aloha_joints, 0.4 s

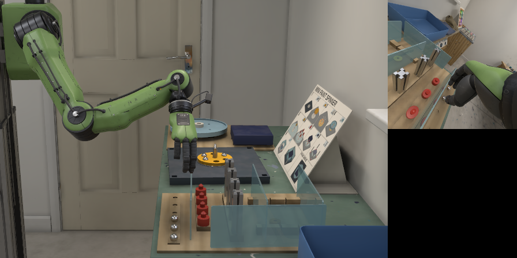R joints 26 40 90 -112 74, 482 -514 158, -2 0 -100, -3 -100 0, 27, tips 15 26 125, 23 68 126, 6 68 126, -10 40 66. Torso joints 710. Base. Camera 297 -1845 627, 14 95 -27, 99 -15 1
[0.448, 0.704, 1.566, -1.953, 1.300, 0.28, 0.015, 0.026, 0.125, 0.023, 0.068, 0.126, 0.006, 0.068, 0.126, -0.010, 0.040, 0.066, 0.710, 0.000, 0.000, 0.000]

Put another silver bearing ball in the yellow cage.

[0.381, 0.702, 1.491, -1.898, 1.467, 0.28, 0.015, 0.026, 0.125, 0.023, 0.068, 0.126, 0.006, 0.067, 0.126, -0.010, 0.040, 0.066, 0.710, 0.000, 0.000, 0.000]
